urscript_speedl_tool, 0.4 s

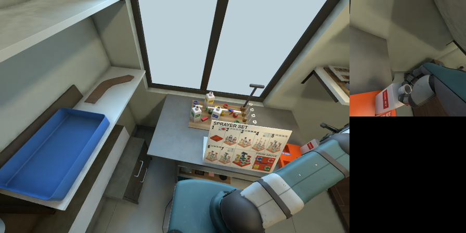R 871 690 349, -2 100 -8, 86 6 50, 17, tips 15 29 124, 24 62 125, 6 61 126. Base. Camera 855, 0 79 61, 100 0 0

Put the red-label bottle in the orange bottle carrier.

speedl(in_tool([-0.008, -0.027, 0.045, -0.16, 0.02, 0.07]), a=5)
rq_move(249)
set_thumb([-0.001, -0.020, 0.007])
set_index([0.002, 0.005, 0.000])
set_middle([0.000, 0.010, 0.004])
set_base([0.000, 0.000, 0.000])
